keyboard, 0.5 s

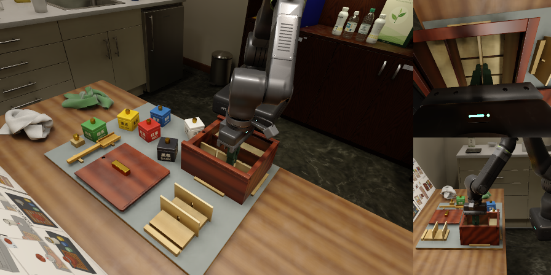R 106 466 508, 0 100 0, -59 0 -81, 4. Base. Camera 539, 5 61 79, 100 -8 0

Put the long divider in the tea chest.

> f4 x4
